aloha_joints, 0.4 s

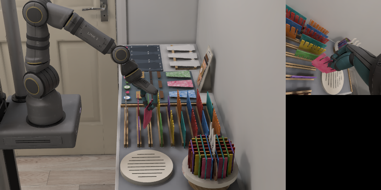R joints 30 -4 22 128 -27 23 42, 449 -76 977, 0 1 -100, 89 -46 -1, 0, tips 12 33 104, 18 43 104, 3 45 104. Torso joints 529. Base. Camera 390 -1490 1811, 2 87 -49, 100 -3 0
[0.520, -0.067, 0.377, 2.234, -0.468, 0.400, 0.727, 0.00, 0.012, 0.033, 0.104, 0.018, 0.043, 0.104, 0.003, 0.045, 0.104, 0.529, 0.000, 0.000, 0.000]

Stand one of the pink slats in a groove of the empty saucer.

[0.553, -0.033, 0.440, 2.147, -0.719, 0.661, 1.257, 0.00, 0.013, 0.039, 0.103, 0.017, 0.043, 0.104, 0.004, 0.042, 0.102, 0.529, 0.000, 0.000, 0.000]
